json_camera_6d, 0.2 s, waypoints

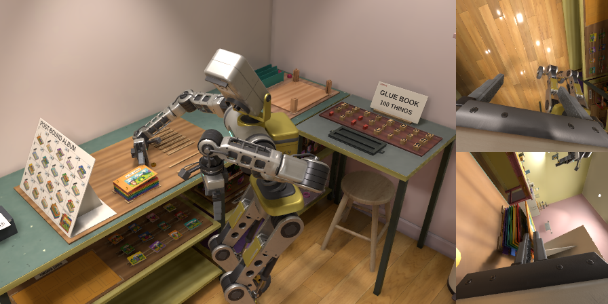R -374 54 1992, 17 59 -79, -9 -79 -60, 8. L -45 152 1358, 1 84 54, -25 -52 82, 110. Base. Camera 1185, -1 -84 -54
{"right": {"position": [-0.374, 0.054, 1.992], "rotation": [0.981, -0.176, 0.078, -0.095, -0.792, -0.604], "gripper": 0.008}, "left": {"position": [-0.045, 0.152, 1.358], "rotation": [-0.968, 0.142, -0.205, -0.249, -0.517, 0.819], "gripper": 0.110}, "base": [0.000, 0.000, 0.000]}

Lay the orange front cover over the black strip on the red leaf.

{"right": {"position": [-0.372, 0.052, 1.996], "rotation": [0.981, -0.176, 0.078, -0.094, -0.793, -0.602], "gripper": 0.018}, "left": {"position": [-0.045, 0.152, 1.358], "rotation": [-0.968, 0.142, -0.205, -0.249, -0.517, 0.819], "gripper": 0.110}, "base": [0.000, 0.000, 0.000]}
